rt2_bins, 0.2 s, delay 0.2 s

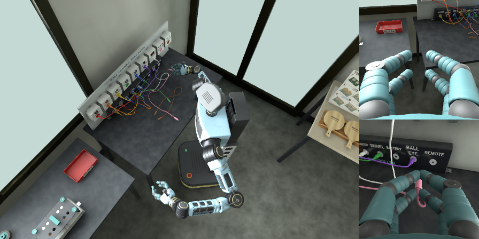R 217 -619 93, 87 -38 -31, -40 -92 0, 0, tips 19 -4 130, 19 6 132, -19 5 131, -19 -10 131. L 402 357 255, 58 -70 -42, -77 -64 0, 21, tips 19 19 131, 19 -19 131, -19 -19 131, -19 19 131. Base. Camera 343 672 1731, -7 -45 -89, -99 11 3

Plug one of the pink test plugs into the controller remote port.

0 140 117 120 127 128 113 254 128 128 128 128 128 128 128 128 128 128 128 128 128 128 128 128 128 128 205 128 128 128 128 128 128 128 128 128 128 128 128 128 128 128
